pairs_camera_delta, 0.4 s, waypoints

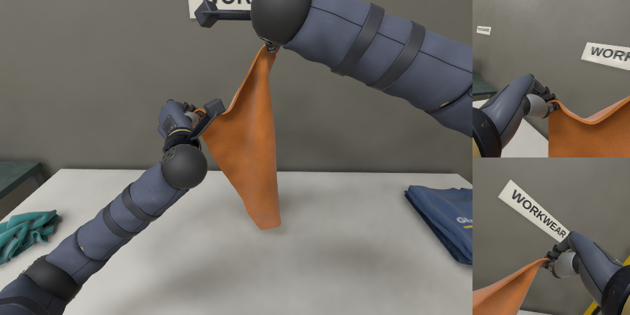R 79 -238 469, 14 19 97, 13 -98 17, 0, tips 18 38 124, 22 51 126, 7 47 125, -13 47 122, -28 49 109. L -101 -107 544, 28 -24 93, 78 62 -8, 0, tips 16 -39 125, 22 -53 126, 3 -46 124, -12 -47 121, -28 -49 110. Base. Head 0 33. Camera 1438, 0 -84 -55

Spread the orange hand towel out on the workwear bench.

R: position x=+17 y=+3 z=+5 rotation rx=-0.9 ry=-4.6 rz=-2.4 thumb thumb_x=+2 thumb_y=+38 thumb_z=-20 index index_x=-4 index_y=-24 index_z=-12 middle middle_x=-3 middle_y=-9 middle_z=-6 ring ring_x=+0 ring_y=+0 ring_z=+0 little little_x=+0 little_y=+1 little_z=+0 | L: position x=-9 y=-28 z=-12 rotation rx=-3.8 ry=-3.9 rz=+13.8 thumb thumb_x=+5 thumb_y=-41 thumb_z=-23 index index_x=-4 index_y=+26 index_z=-13 middle middle_x=+2 middle_y=+8 middle_z=-5 ring ring_x=+0 ring_y=+0 ring_z=+0 little little_x=+0 little_y=+0 little_z=+0 | base forward=+0 left=+0 turn_left=+0.0
